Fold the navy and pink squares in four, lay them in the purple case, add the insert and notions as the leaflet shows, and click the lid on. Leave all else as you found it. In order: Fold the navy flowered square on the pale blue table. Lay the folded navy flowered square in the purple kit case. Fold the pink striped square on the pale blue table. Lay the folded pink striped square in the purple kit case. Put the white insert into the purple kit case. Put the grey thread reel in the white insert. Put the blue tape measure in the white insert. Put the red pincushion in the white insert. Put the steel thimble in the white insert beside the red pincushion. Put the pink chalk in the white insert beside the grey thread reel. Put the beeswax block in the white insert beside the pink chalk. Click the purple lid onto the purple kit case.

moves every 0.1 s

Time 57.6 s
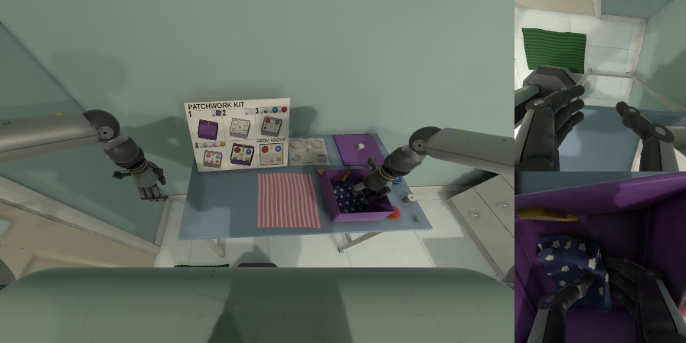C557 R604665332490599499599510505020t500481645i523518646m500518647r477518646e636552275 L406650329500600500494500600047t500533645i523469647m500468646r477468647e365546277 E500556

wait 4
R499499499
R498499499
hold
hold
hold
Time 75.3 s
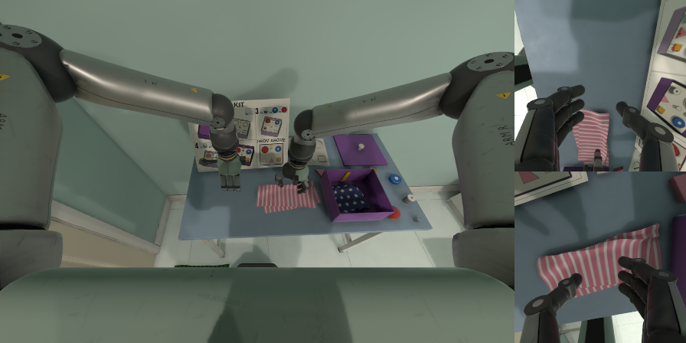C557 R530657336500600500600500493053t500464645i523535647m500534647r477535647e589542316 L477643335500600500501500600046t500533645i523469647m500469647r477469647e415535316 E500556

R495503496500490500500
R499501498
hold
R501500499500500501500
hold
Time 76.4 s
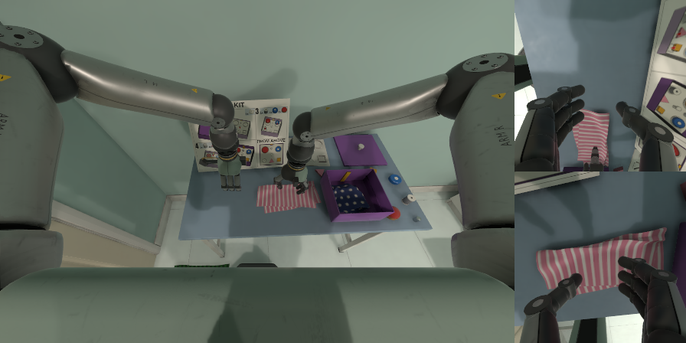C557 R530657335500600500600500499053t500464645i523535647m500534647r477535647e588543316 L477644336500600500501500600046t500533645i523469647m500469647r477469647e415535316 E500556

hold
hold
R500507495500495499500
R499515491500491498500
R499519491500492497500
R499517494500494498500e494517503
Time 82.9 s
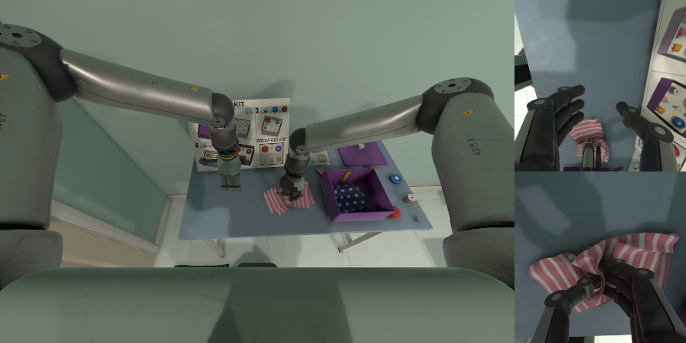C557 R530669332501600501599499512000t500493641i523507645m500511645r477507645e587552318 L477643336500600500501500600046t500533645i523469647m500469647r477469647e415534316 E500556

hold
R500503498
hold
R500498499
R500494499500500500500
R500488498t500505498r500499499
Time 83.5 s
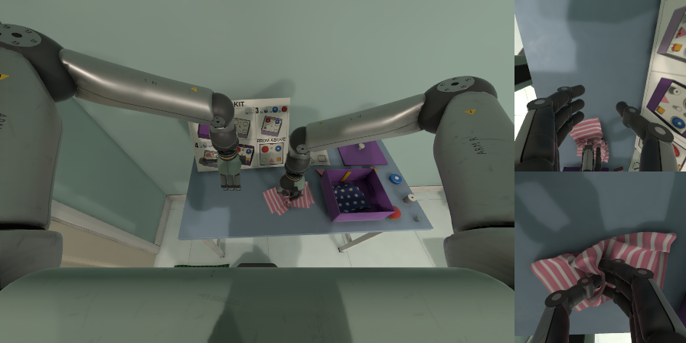C557 R530667332501600500599499512000t500494641i523506644m500511646r477506645e587552317 L477643336500600500501500600046t500533645i523469647m500469647r477469647e415534315 E500556

R500479498i500499500m500493498
R500469499r500499500
R499461499t500505498
R501457499500500501500r500499500
R505455499i500499500
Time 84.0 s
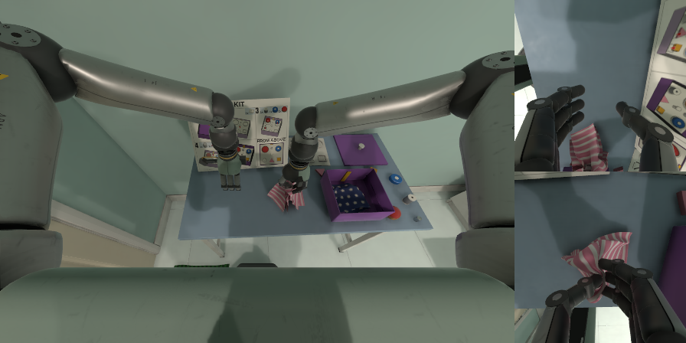C557 R530649332500600501599500512000t500494642i523506644m500511647r477505644e592541315 L477643336500600500501500600046t500533645i523469647m500469647r477469647e415534316 E500556

R513459497499502500500
R525465495499504500500t500506498i500498500r500499500
R538474494500506500500e536483476
R548485492500507500500m500492498r500499500e539491472
R549493491500507500500m500491497e538499471
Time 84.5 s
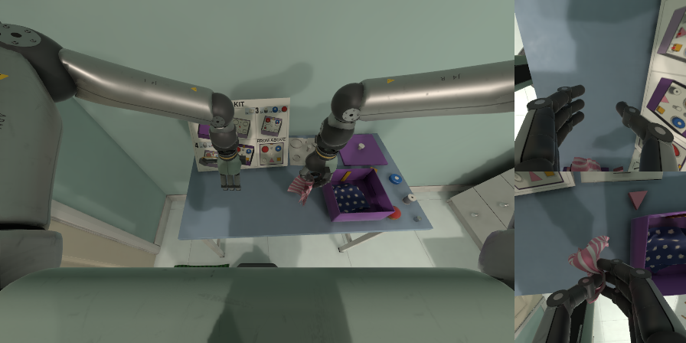C557 R546635330500600501600500504000t500495642i523504645m500512647r477505644e608531304 L477643336500600500501500600046t500533645i523469647m500469647r477469647e415534316 E500556

R546497492499507500500r500498500e534502472
R534499494499505500500t500506498
R516499497t500507497i500499499
Ri500498499
Rm500490497
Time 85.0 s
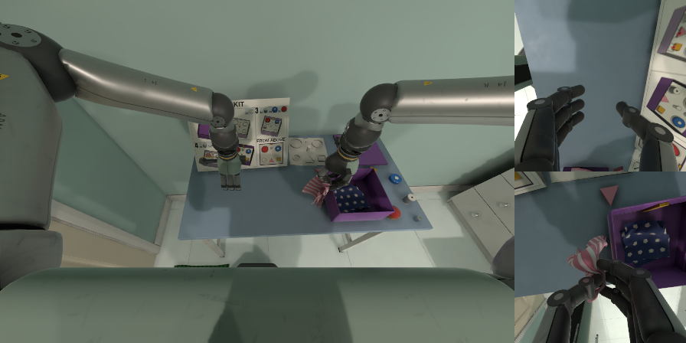C557 R560634328499600500600501497000t500495642i523504644m500512647r477503645e619532294 L477643336500600500501500600046t500533645i523469647m500469647r477469647e415534316 E500556

hold
Rr500499499
hold
hold
Rr500499500
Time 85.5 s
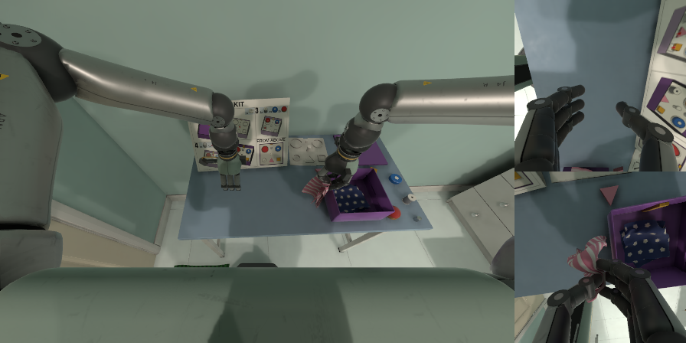C557 R560634328500600500600500497000t500495642i523503644m500512648r477503644e619532294 L477643336500600500501500600046t500533645i523469647m500469647r477469647e415534316 E500556

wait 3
Rt500507497
hold
Rm500489496
hold
R505500499501499500500
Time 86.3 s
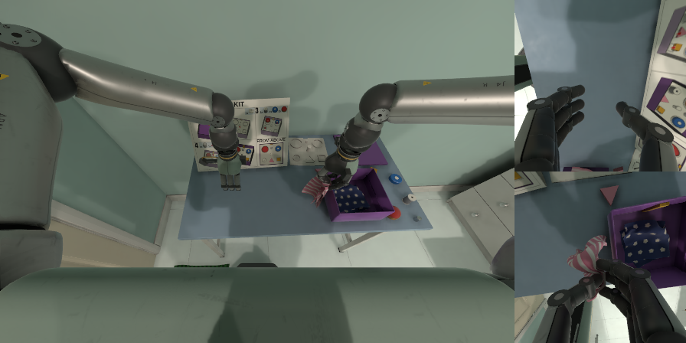C557 R560634328500600500600500497000t500495643i523503644m500512648r477502644e619532294 L477643336500600500501500600046t500533645i523469647m500469647r477469647e415534316 E500556

R517501500501496500500
R528503500500494500500
R531506499500495502500i500499500
R530510499500496504500
R528513499500498505500
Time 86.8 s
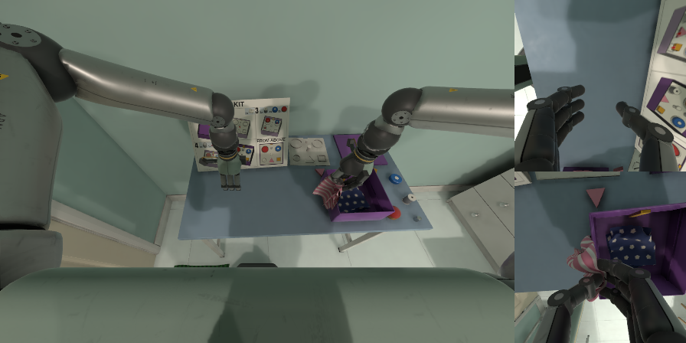C557 R572637329498600500600502504000t500495643i523503644m500512648r477502644e628536285 L477643336500600500501500600046t500533645i523469647m500469647r477469647e415534316 E500556

R526515500500500506500i500499500
R524517500500500507500e515519479
R523518500500500507500e513519481
R521518500500500507500
R519517500500500507500
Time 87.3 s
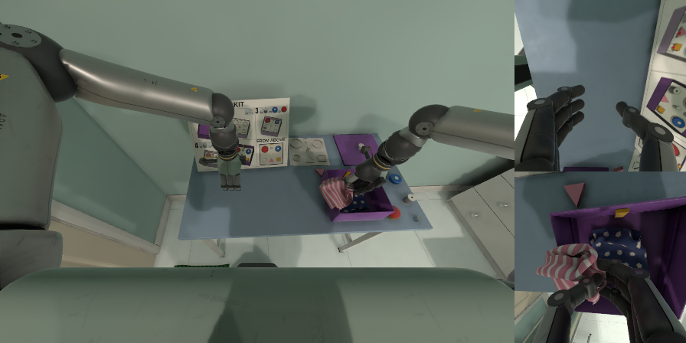C557 R587647330484599500599516505000t500495643i523502644m500512648r477502644e636545273 L477643336500600500501500600046t500533645i523469647m500469647r477469647e415534316 E500556

R519518499500500507500
R518517500500500505500
R518515500500500503500
R519513499t500508497
R518511499500500497500e501508501
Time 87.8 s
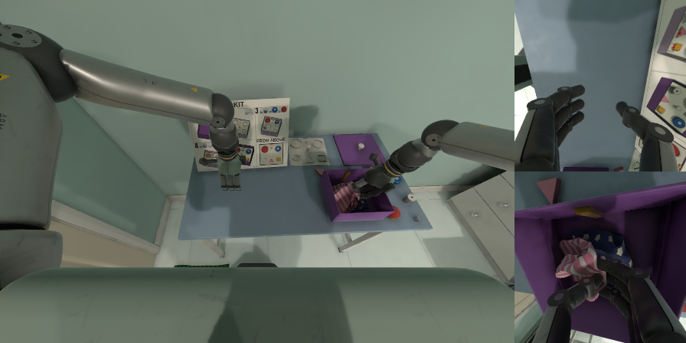C557 R596656330476597499597524505000t500495643i523502644m500512648r477502644e638549269 L477643336500600500501500600046t500533645i523469647m500469647r477469647e415534316 E500556

R515509499501500493500t500506497i500501500m500490496r500501500
R510506500501500491500t500498499i500506501m500496497r500506501
R506503500501500491500t500489501i500513502m500503498r500513502
R502502499t500485502i500514502m500506499r500514502
R501501499500500498500t500486502m500507500
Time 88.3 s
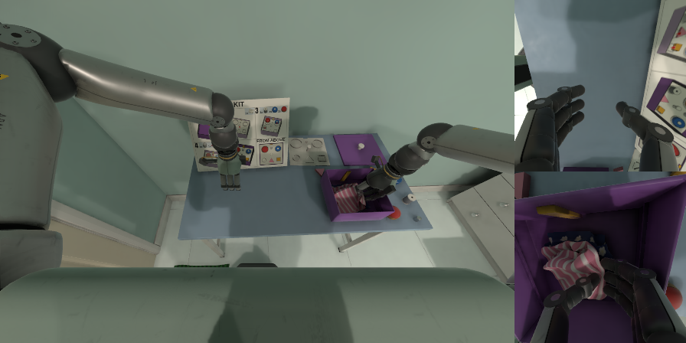C557 R603660330488599500599512505004t500491643i523510646m500513646r477510645e637551271 L477643336500600500501500600046t500533645i523469647m500469647r477469647e415534316 E500556

R500500499500500499500t500492502
R500500499500500499500m500502500
R500501499500500499500t500499500
hold
hold
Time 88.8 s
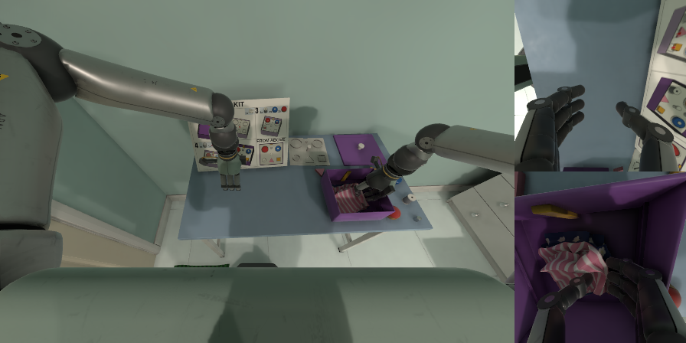C557 R604661331489599500599511505020t500480645i523518646m500518646r477518646e637551272 L477643336500600500501500600046t500533645i523469647m500469647r477469647e415534316 E500556

hold
hold
R494483497500510499500 L481496494500502500500t500498500i500502500m500502500r500502500
R488466495500520498500 L463492489500504500500t500495500i500506500m500505500r500505500
R482454494500527497500 L451490486500505499500t500495500r500505500
R480451493499530497500t500498500i500503500m500502500r500502500 L447490485500505499500t500498500i500501500m500501500r500501500
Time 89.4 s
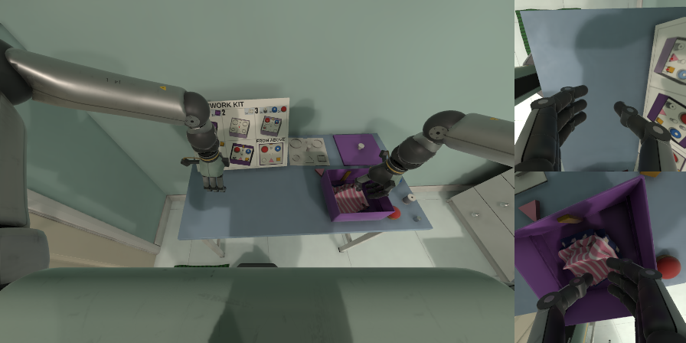C557 R598646329493600503596508475020t500480645i523518646m500518647r477518646e638548268 L461640332500600501506499600039t500529645i523474647m500473647r477473647e402532310 E500556

R481453494499530498500t500494500i500506500m500505500r500506500 L446490485500506500500t500495499i500502499m500502500r500503499e454491471
R482459495499529498500t500491500i500509500m500508500r500509500 L447489486500506500500t500498500i500501500r500502500e458491468
R483476494498530498500t500491500i500509500m500509500r500509500 L449489486499506500500t500497500i500502500r500502500e457501465
R482491494498532498500e493492515 L448490485499506500500t500493498i500505499m500504499r500504499e456509461
R480499494498533498500e492490517 L451491486500505501500t500499500i500501500m500501500r500501500e462509462
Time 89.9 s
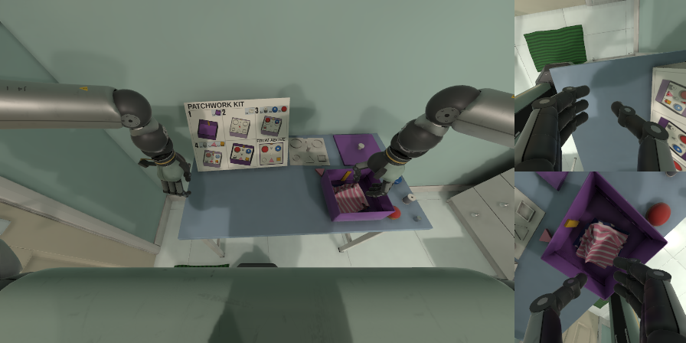C557 R590633326497600503572504431039t500471645i523528647m500528647r477527646e638544269 L436635325501600500517500599033t500526645i523476646m500475646r477475646e377531291 E500556

R479499494498533498500e490487519 L457491488500505501500t500501500i500499500
R481499493498533499500r500501500e491491517 L475495493
R483500494498531499500
R490501496498519500500
hold
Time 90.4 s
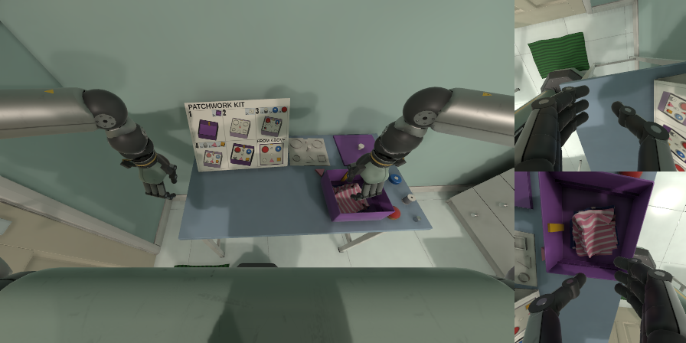C557 R581633323500600500526500404042t500470645i523529647m500529647r477529646e634540277 L424633322500600500521500598033t500526645i523475646m500475646r477475647e369533281 E500556

R500499499500501500500
hold
hold
R500499499
R501494499e500495500 L500494499e500496500
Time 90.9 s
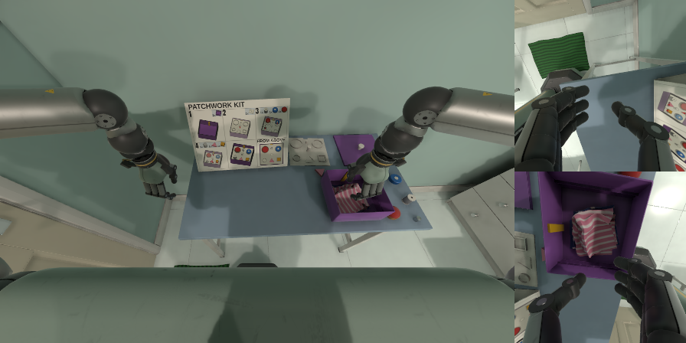C557 R581633323501600500526500403042t500470645i523529647m500529647r477529646e634540277 L424633322500600500521500598033t500526645i523475646m500475646r477475647e370533282 E500556

R501486499e500487500 L500486499e500488500
R500480499e499481501 L500480499e500482500
R499480499e499481501 L500480498e500482501
R500486499e499484502 L499486498e501485502
R500493499 L499493499e500491502
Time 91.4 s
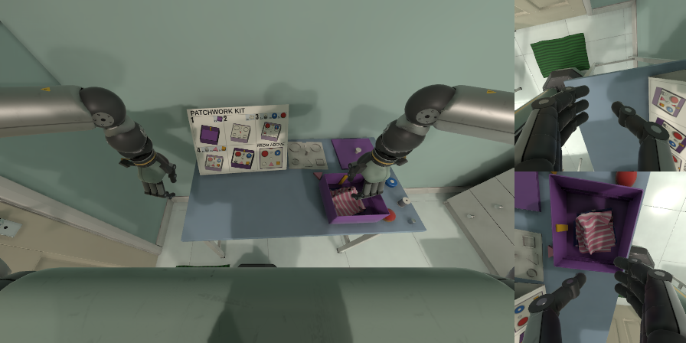C557 R582632323500600500526500403042t500470645i523529647m500529647r477529646e634540277 L424632322500600500521500598033t500526645i523475646m500475646r477475647e369533281 E500556

L500499500
hold
hold
hold
B500499500
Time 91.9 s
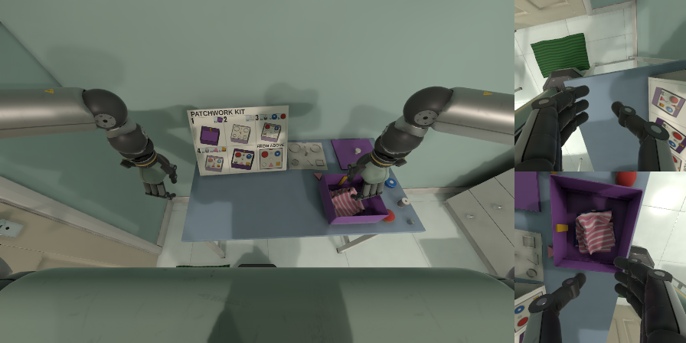C557 R582633323501600500526500403042t500470645i523529647m500529647r477529646e634539277 L424633322500600500521500598033t500526645i523475646m500475646r477475647e369533281 E500556

B501494501
B502485502
B504474504
B505465505
B506456506
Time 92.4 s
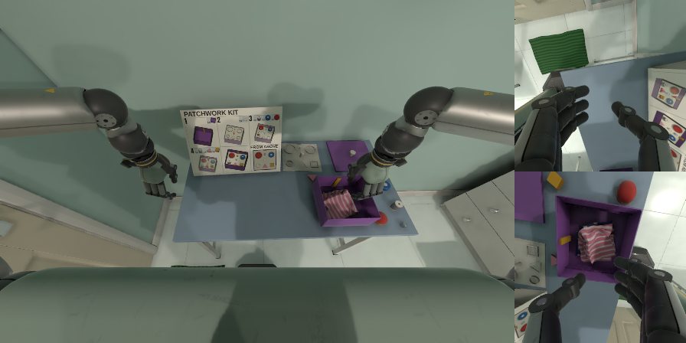C557 R582633323501600500526500403042t500470645i523529647m500529647r477529646e635539277 L425633322500600500521500598033t500526645i523475646m500475646r477475647e371533282 E500556

B507448506
B509442507
B510438508
B510436509
B510433509
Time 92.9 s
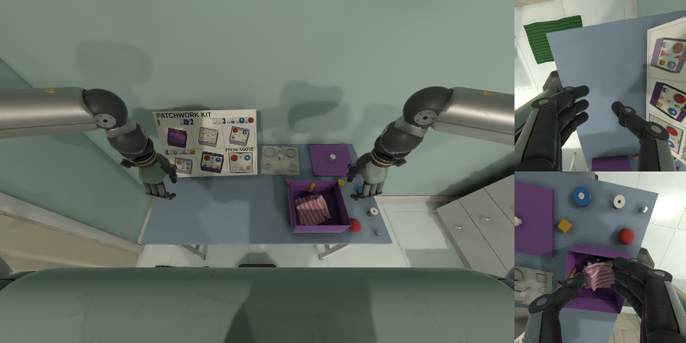C557 R582633323501600500526500403042t500470645i523529647m500529647r477529646e634539277 L424633322500600500521500598033t500526645i523475646m500475646r477475647e369533281 E500556

B510432509
B509435509
B509439508
B508444508
B507450507
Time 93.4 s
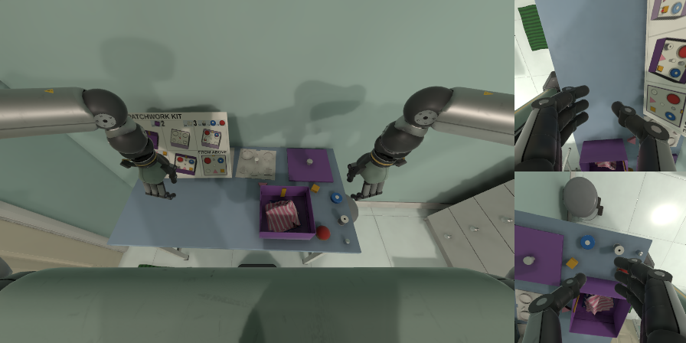C557 R581633323500600500526500403042t500470645i523529647m500529647r477529646e630539276 L424633322500600500521500598033t500526645i523475646m500475646r477475647e366533281 E500556

L497500499 B506457506
B505465504
B504475503
B502484502
hold
